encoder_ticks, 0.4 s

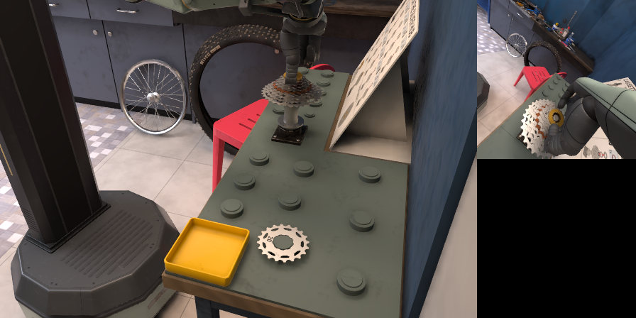R joints -1 46 55 37 -109 -98, 679 123 144, 0 0 -100, -33 94 0, 24, tips 22 27 128, 22 86 130, 8 53 86, -13 50 76. Torso joints 697. Camera 1033 -659 530, -44 69 -57, 85 52 -3
2035,2567,2672,2475,804,932,24,22,27,128,22,86,130,8,53,86,-13,50,76,697

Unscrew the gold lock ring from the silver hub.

2050,2451,2886,2476,907,1227,23,22,27,128,22,86,130,8,52,89,-13,49,79,697
